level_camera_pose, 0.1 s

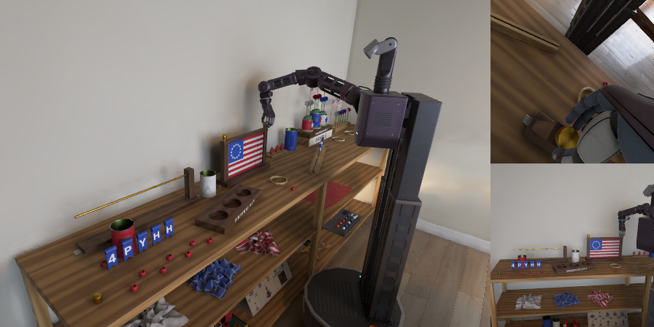R 129 435 1724, -31 91 29, 66 42 -62, 32, tips 13 17 104, 18 61 105, 3 61 105, -10 62 102, -23 63 92. Base. Camera 701, 1 37 93, 100 -3 0
R532609681469591529566542438032t500500500i500500500m500500500r500500500l500500500 B500500500

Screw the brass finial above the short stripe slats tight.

R532609681469591529566542438030t500502500i500498500m500497500r500497500l500498500
